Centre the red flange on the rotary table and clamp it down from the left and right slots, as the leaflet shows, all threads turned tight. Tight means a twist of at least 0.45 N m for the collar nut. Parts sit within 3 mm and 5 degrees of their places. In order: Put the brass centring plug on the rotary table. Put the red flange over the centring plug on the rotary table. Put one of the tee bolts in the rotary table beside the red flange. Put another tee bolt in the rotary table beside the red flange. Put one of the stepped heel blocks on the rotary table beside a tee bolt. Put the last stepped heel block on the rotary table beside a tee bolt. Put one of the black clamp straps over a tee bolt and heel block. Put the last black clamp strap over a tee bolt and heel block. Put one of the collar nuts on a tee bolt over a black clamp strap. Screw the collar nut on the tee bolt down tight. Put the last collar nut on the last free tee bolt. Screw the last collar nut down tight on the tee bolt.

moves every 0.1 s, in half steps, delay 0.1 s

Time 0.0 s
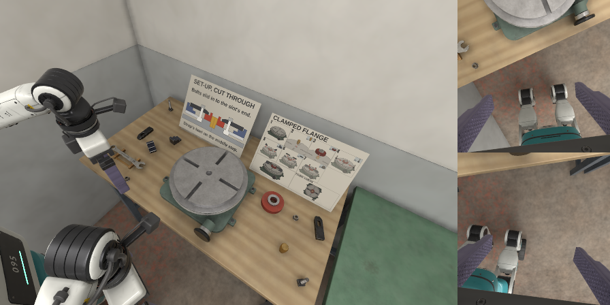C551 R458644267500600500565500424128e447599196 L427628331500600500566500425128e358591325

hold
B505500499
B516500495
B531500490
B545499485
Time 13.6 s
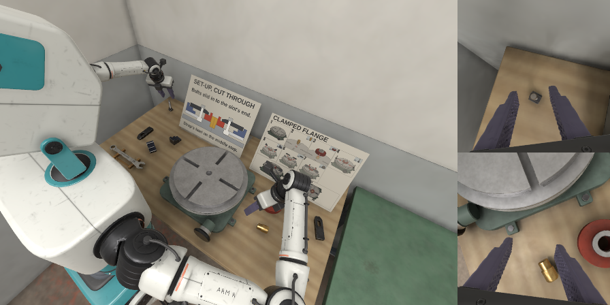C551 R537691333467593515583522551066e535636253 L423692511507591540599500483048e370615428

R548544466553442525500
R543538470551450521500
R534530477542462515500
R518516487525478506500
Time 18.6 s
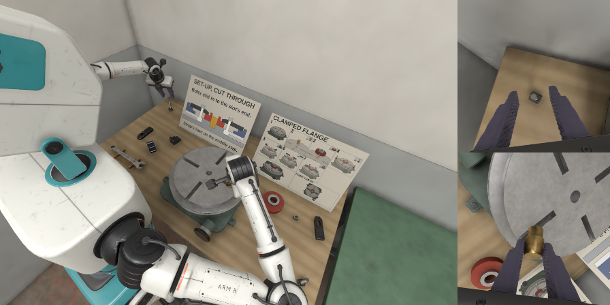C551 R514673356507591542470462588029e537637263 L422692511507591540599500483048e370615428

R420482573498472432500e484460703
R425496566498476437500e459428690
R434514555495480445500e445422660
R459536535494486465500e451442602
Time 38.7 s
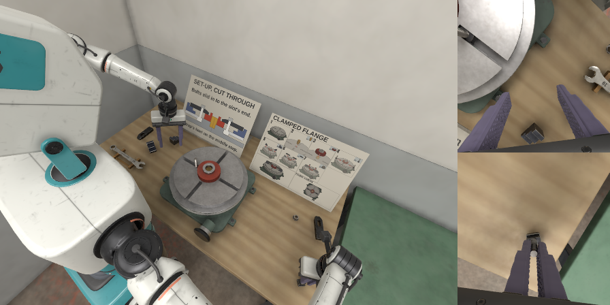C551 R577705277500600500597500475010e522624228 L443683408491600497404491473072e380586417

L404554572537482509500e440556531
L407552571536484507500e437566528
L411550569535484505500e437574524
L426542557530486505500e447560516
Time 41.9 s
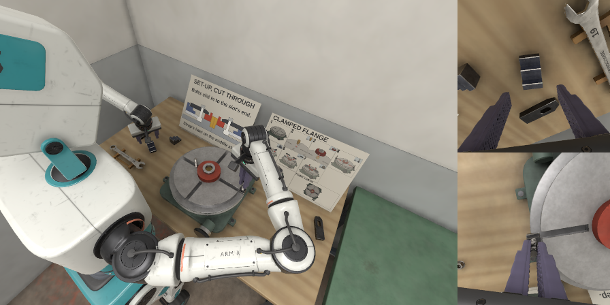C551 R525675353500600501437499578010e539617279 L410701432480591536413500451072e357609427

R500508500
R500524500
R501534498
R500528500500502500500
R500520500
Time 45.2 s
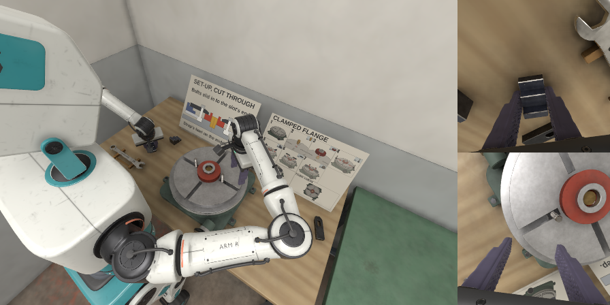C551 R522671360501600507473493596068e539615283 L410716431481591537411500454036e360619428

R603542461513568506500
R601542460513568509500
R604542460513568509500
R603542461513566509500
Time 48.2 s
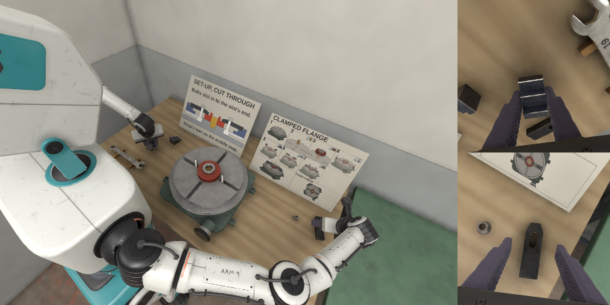C551 R608707327507591541599500483068e538633265 L413708430482592535409498459036e360615428

L607436462480560506500e563462495
L614448459478566505500e566470493
L615452457479568503500e568480491
L615452457481568500500e564488489
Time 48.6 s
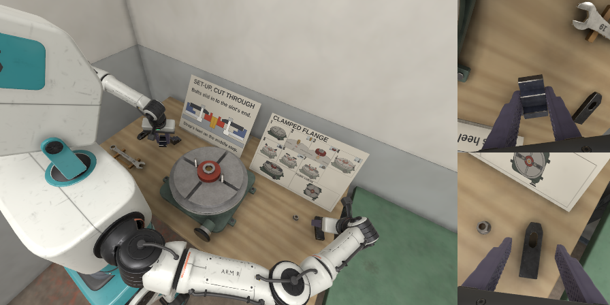C551 R608707327507591541599500483068e538633265 L434694423491596526401490501036e372608427

L615452455482570498500e564488486
L611452450483570496500
L608450443485572493500
L604450438489572491500
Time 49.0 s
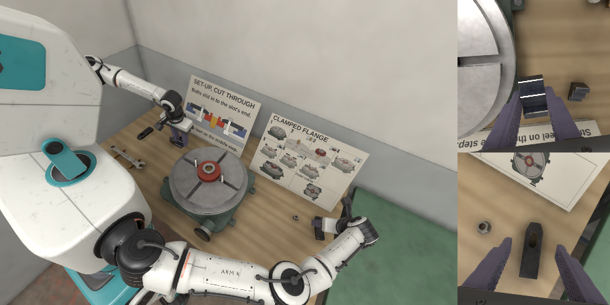C551 R608707327507591540599500483068e538633264 L459684412501599514414494551036e387605424

L601450432490572489500
L596450424491572487500
L591450418493572486500
L587450413496570483500
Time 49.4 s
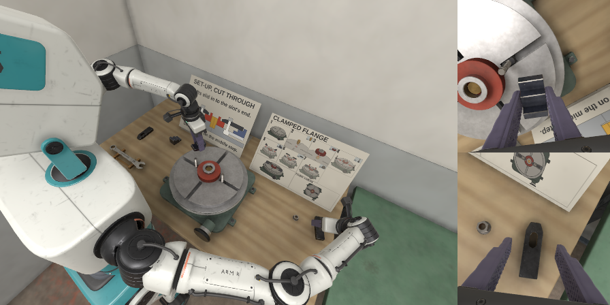C551 R608707327507591540599500483068e538633264 L481674397513599502453504588036e401605418

L583452408499570480500
L581456407500570478500
L580468404501568477500
L580488404502566475500
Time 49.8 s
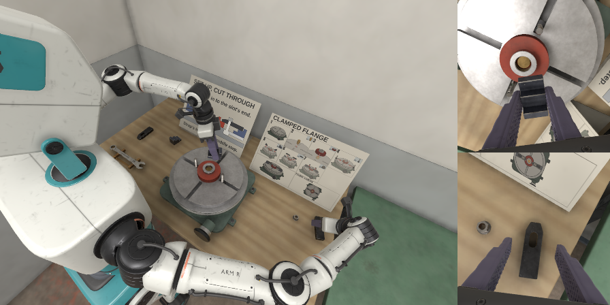C551 R608707327507591540599500483068e538633264 L500664378523597490506509599036e414606410

L569516418502558478500
L553542439503544481500
L535566461502530485500
L520578477502518489500
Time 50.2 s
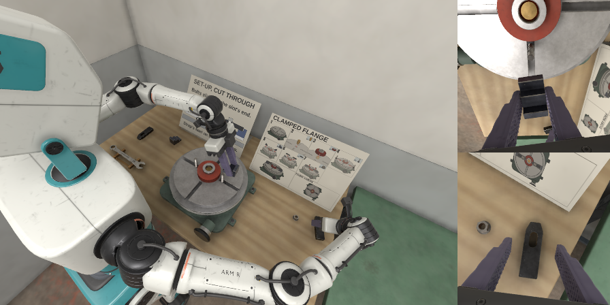C551 R608707327507591540599500483068e538633264 L515666360532593480547503588036e424612402

L508578491500508496500
L502566497
L498540499
hold
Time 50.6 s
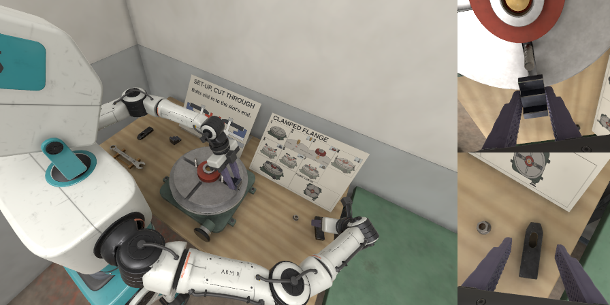C551 R608707327507591541599500483068e538633265 L518683357534591477555500584036e426622402

L499498502
hold
hold
hold
L501506503
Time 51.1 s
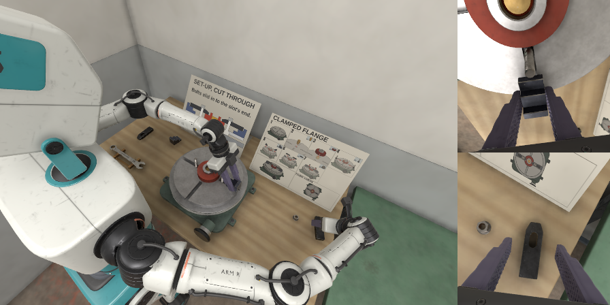C551 R608707327507591541599500483068e538633264 L517685357534591478555500584036e426622402

L501514503499500497500
L501514503
L499510502
L500504500
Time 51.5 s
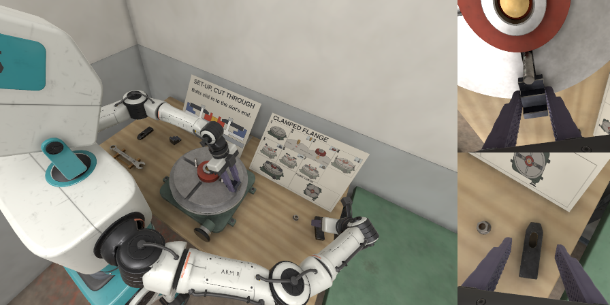C551 R608707327507591541599500483068e538633265 L518687357535591477555500584036e425624403

hold
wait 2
L500500500500500500522
hold
hold
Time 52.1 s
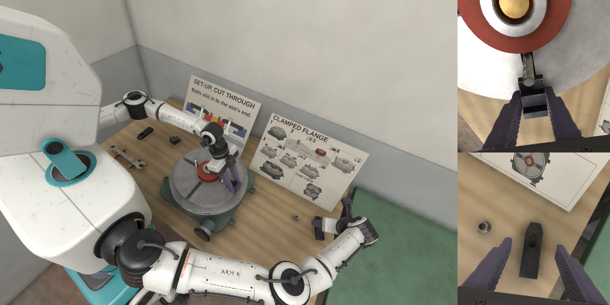C551 R608707327507591541599500483068e538633265 L518688357535591478555500584036e425624402

hold
hold
hold
L499482502
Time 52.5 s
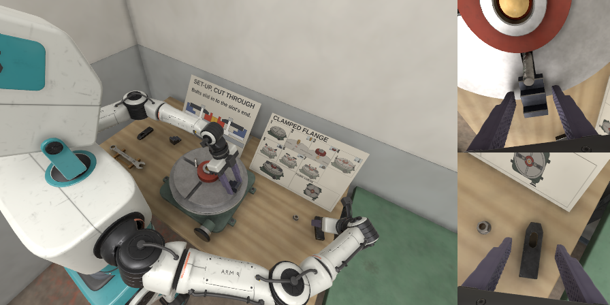C551 R608707327507591541599500483068e538633265 L518688357535591477555500584058e425624402

L496448502
L485420516498494503500
L466410538496484510500
L447424561496474514514e461446532
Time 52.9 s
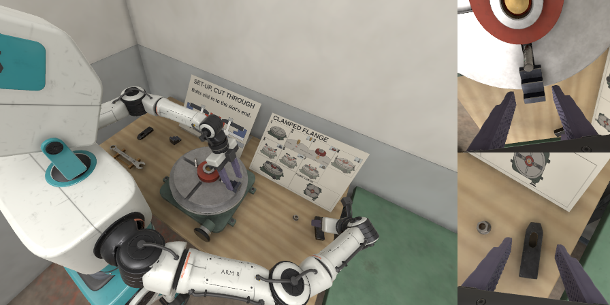C551 R608707327507591541599500483068e538633265 L516678359535591478553500585058e424619404

L430452576494466517500e447458542
L421480587494462520500
L417500592494460520500
L415512593497458519500
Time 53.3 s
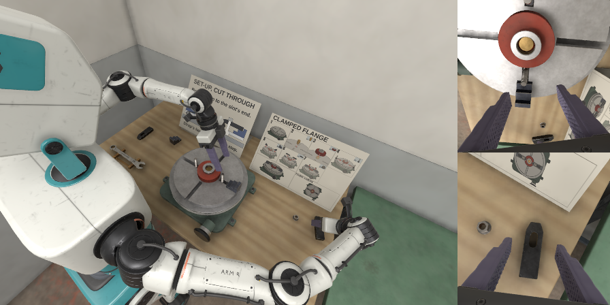C551 R608707327507591541599500483068e538633265 L502666374529594482531509595072e413610412

L416520591497458519500
L418524590498460518500
L418524590498460518500
L417524592499458516500
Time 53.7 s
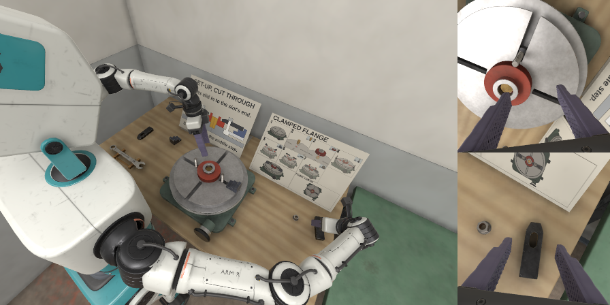C551 R608707327507591541599500483068e538633265 L484670394521597487499514599072e397610421

L417524592501458517500
L418524590501458517500
L418522590502458515500e440496512
L418526590503458514500
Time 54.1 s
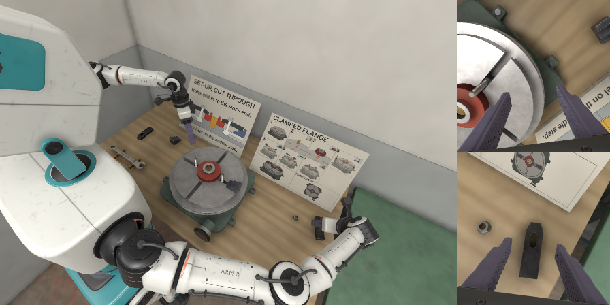C551 R608707327507591541599500483068e538633265 L466675414513599492466512593072e383611426

L420530589506458513500
L424540582506462513500
L432548573505466510500
L447558561505472508500
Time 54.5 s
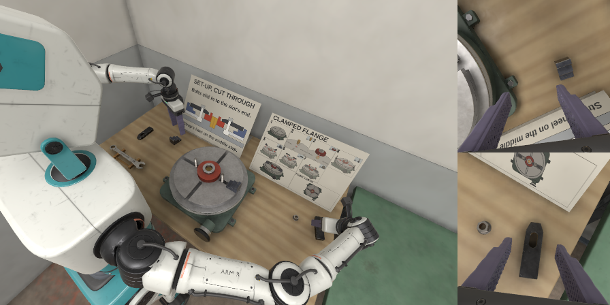C551 R608707327507591541599500483068e538633265 L449682433505600497438505579072e371613428

L461568546503480507500
L474572529502488504500
L489568514503494502500
L495550504502498501500
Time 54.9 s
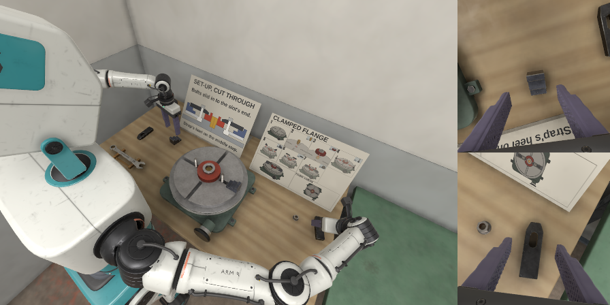C551 R608707327507591541599500483068e538633265 L440696443500600500426501568072e366619428

hold
L500504500
hold
hold
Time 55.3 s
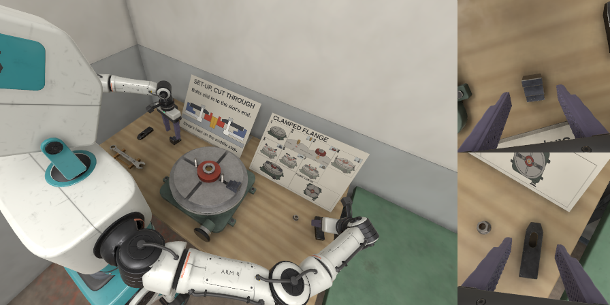C551 R608707327507591541599500483068e538633265 L439702444500600500426500567072e367621429

L500526500
L500554500500498500500
L502564501e512520500
L502556501500500500460
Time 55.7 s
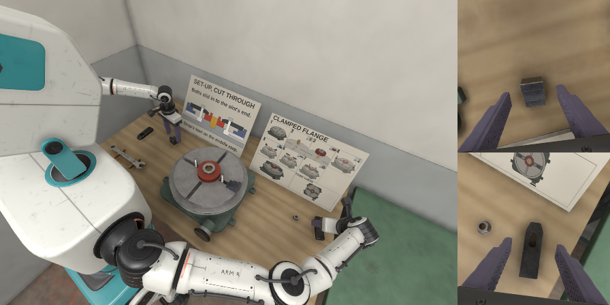C551 R608707327507591541599500483068e538633265 L439710444500600500425500566072e367624429

L501536498500500500460
L498514499500500500460
hold
L500500500
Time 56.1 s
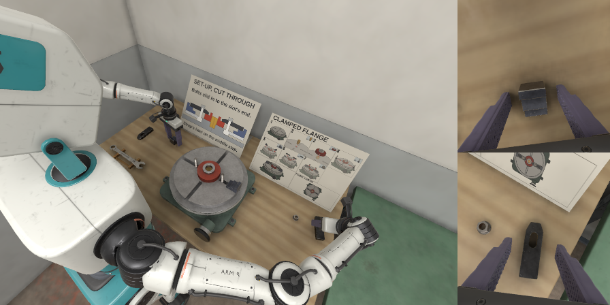C551 R608707327507591541599500483068e538633264 L439716444500600500425500566066e369627429

L500500500500500500460
L500500500500500500464
hold
hold
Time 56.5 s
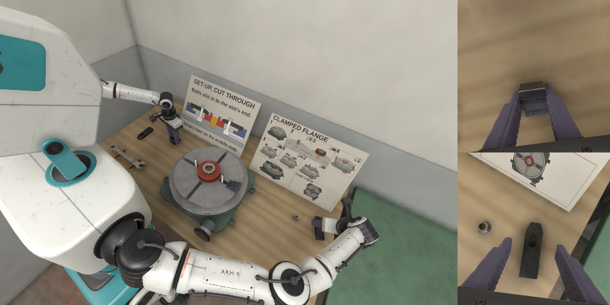C551 R608707327507591541599500483068e538633264 L439716444500600500425500566036e369627429

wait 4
L500502500
hold
hold
L501468498
L503434495500504500500
L511404483501516498500
L516394463500528500500
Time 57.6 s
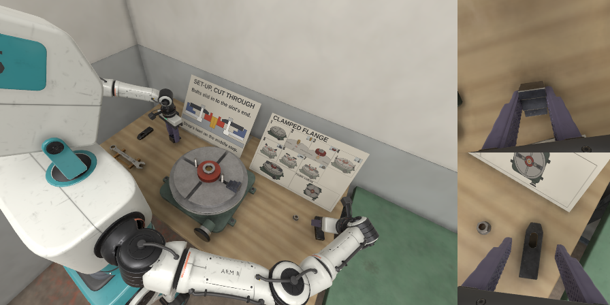C551 R608707327507591540599500483068e538633265 L439710444500600500426500567036e368624429

L528402442500546500500
L536422421499560502500
L542444408499572502500
L546460401500578500500e549478494
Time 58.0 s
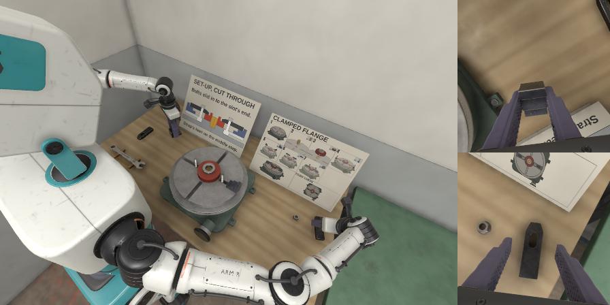C551 R608707327507591541599500483068e538633264 L445690432500600501451499587036e370616428

L547474397500580500500e556480491
L548480395500582500500e562486488
L547482397498582499500e567488484
L545486403497578501500e566496483
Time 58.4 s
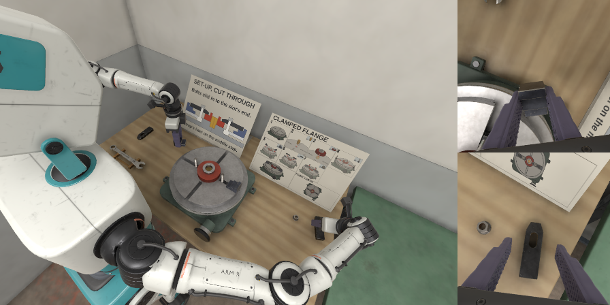C551 R608707327507591541599500483068e538633265 L455684410500600501510499599036e382611426

L534504424500560500500e556502483
L521522452500538500500
L510516478498518499500
L503504495
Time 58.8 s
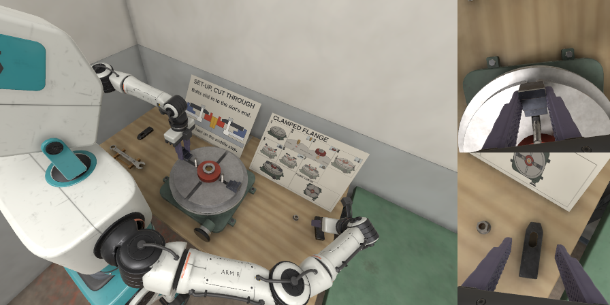C551 R608707327507591541599500483068e538633265 L462685393500600501553499585036e394612423

hold
hold
L502508501
L501516503
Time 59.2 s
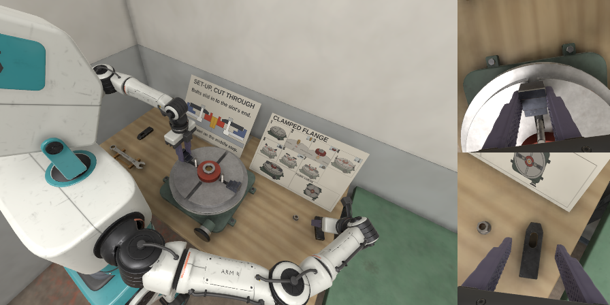C551 R608707327507591541599500483068e538633265 L463685392500600500555499584036e394612423

L499516502501500503500
L500510500
hold
hold
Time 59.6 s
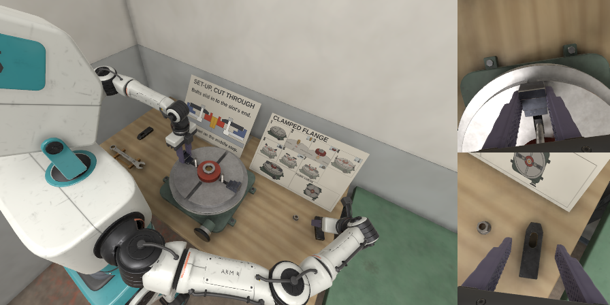C551 R608707327507591541599500483068e538633265 L463689393499600501555500584036e395614423

hold
R498518499 L499502502500500500522
R499534497
R499540497e498508506
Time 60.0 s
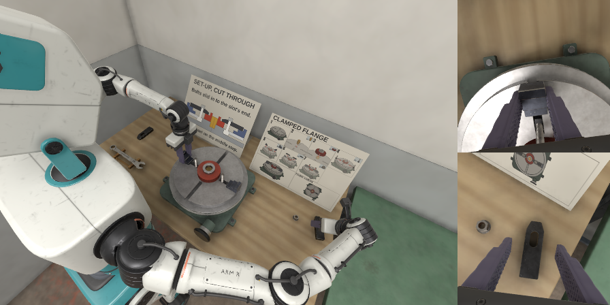C551 R608709327507591541599500483068e538634265 L463689393500600501555500584036e395614423

R498536499500500500460
R500520500500502500460 L500500500
R498510499500502500460 L501494498
R500502500500500500500 L500464500
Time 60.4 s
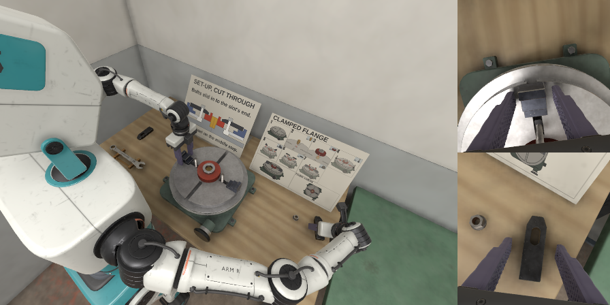C551 R608715326507591541598500483068e538636266 L463689393499600501555500584058e395614423

R500500500500500500460 L499430502
R500498500500500500460 L490404508500506500500
R500500500500500500490 L477402521500514500510
R500500500500500500490 L452442545500532500500
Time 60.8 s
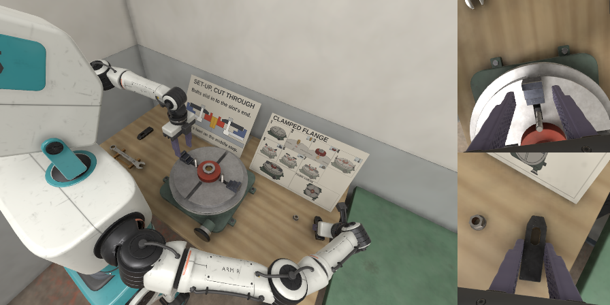C551 R608716326507591540598500483032e538636266 L462673394500600501557499582058e393608422

R500500500500500500490 L429494566499548502500
L420532577499554502500
L420548577499554502500e404536520
L421554575499552502500e405530511
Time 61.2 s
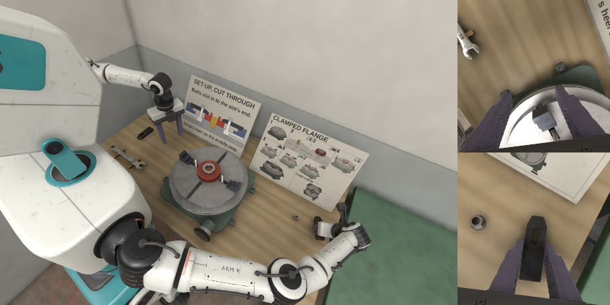C551 R608716326507591541598500483032e538636266 L447672408500600501582500558068e377609427

L421554575500552500500
L421554575502554501500
L424554575502554501500
L424554575501552503500
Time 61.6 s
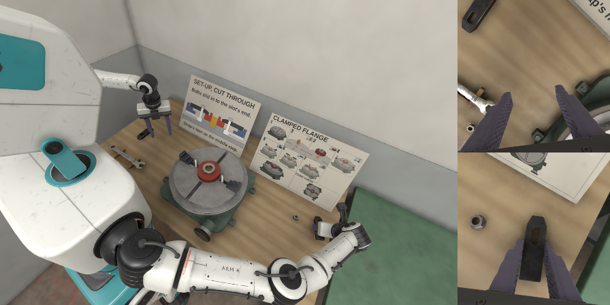C551 R608716326507591541598500483032e538636266 L430684425500600500598500521068e356616428

L421554575501552503500
L421554575500554500500
L422552574500554500500
L424552575502552501500
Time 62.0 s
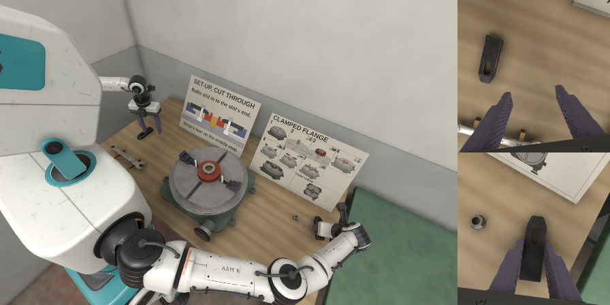C551 R608716326507591541598500483032e538636266 L412696441500600500598500482068e341623424

L428550572502550501500
L438542560500544500500
L453532544500534500500e483498494
L475516524502518501500e493494496
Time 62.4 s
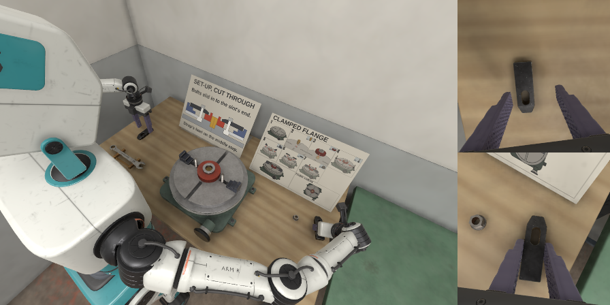C551 R608716326507591541598500483032e538636266 L398706455500600499587500450068e333626421

Le497500498
L500500500
hold
R497494501
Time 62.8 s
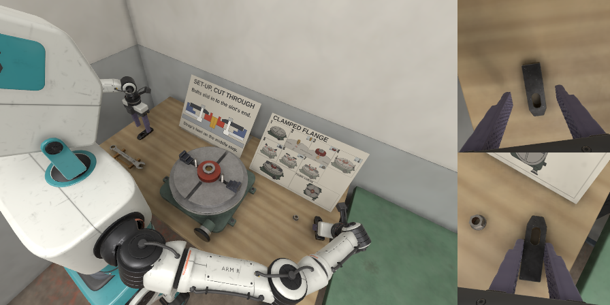C551 R608716326507591541598500483032e538636266 L396707457500600500584500446068e332626420

R491464504498496499500
R477430509498492499500 L500500500
R445414522498482499500
R416422532496472500500
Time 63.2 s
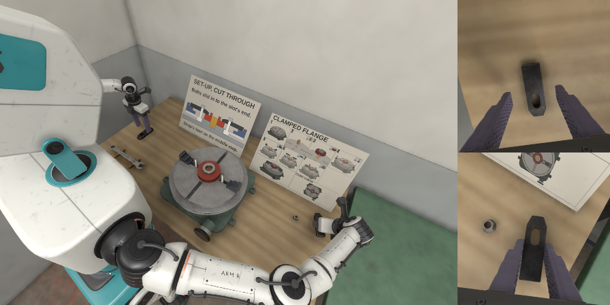C551 R604706328506592539599499487032e538633263 L396707457499600500584501446068e332626420

R397436539493466500500
R390446541494462501500
R387450544497460501500
R388450542499462502500e500484493
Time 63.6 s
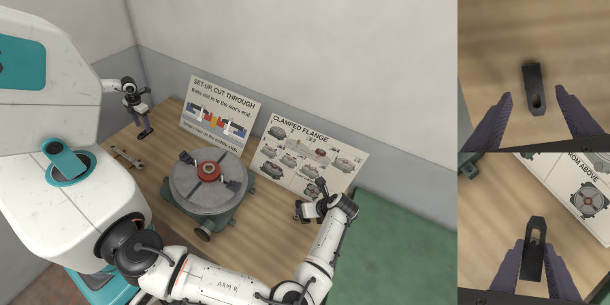C551 R582693336497593535599498513032e536627255 L396708457499600500584501446068e332626420

R385452543498462503500e502484504
R387452544498460503500e505488515
R387450544499460502500e506490520
R387450544501462503500e505488525
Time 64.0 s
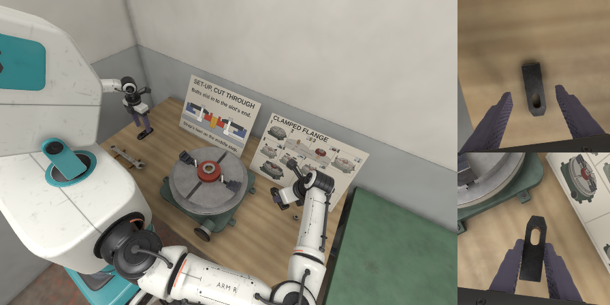C551 R558683345487594531591500541032e536624255 L396708457499600500584501446068e332626420

R388450542502462504500e509490534
R388450542501460506500e509490539
R388450542504462505500e508484548
R388452542504462505500e507484552
